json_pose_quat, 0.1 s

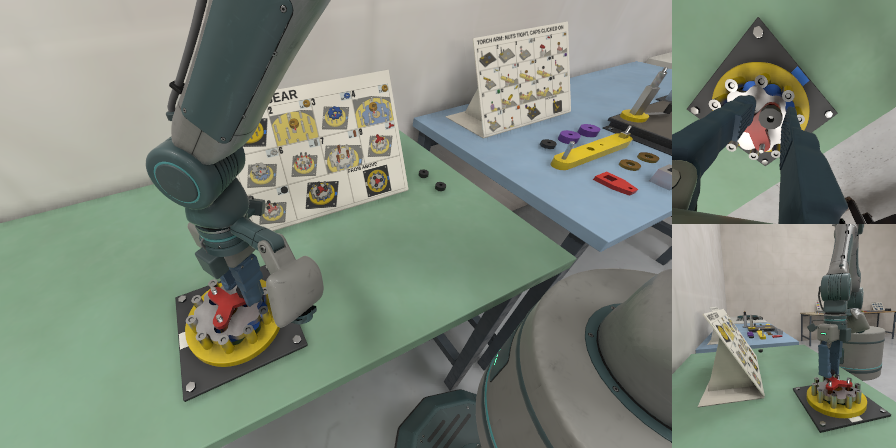R 487 304 81, 0 0 -100, -97 -25 0, 36. Camera 175 368 499, 57 -45 -69, -65 -76 -4
{"arm": {"position": [0.487, 0.304, 0.081], "rotation": [0.001, -0.789, 0.614, 0.001], "gripper": 0.036}}

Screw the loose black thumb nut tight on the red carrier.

{"arm": {"position": [0.490, 0.297, 0.081], "rotation": [0.000, -0.918, 0.397, 0.001]}}
